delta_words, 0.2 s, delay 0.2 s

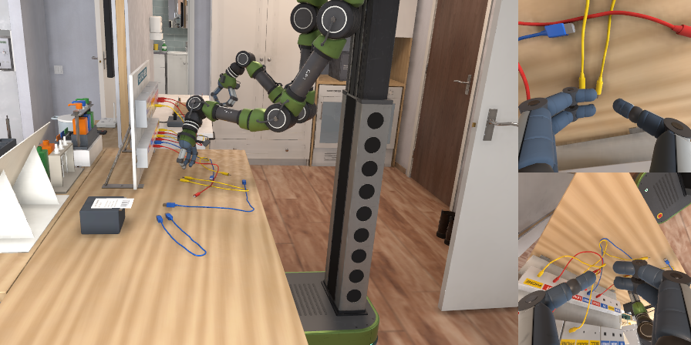R -152 394 2123, -19 94 -29, 84 0 -55, 21, tips 0 -20 129, 12 19 130, -12 18 130. L -257 565 1733, -8 100 3, -27 1 -96, 20, tips 0 19 129, 12 -18 130, -12 -18 130. Base. Camera 1429, 1 31 95, 100 -5 0

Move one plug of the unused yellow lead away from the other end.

R right 0 close 1t500500500i500500500m500500500 L right 3 down 20 away 45 cw 2 tipleft 1 open 1t500499500i500500500m500500500 B500500500
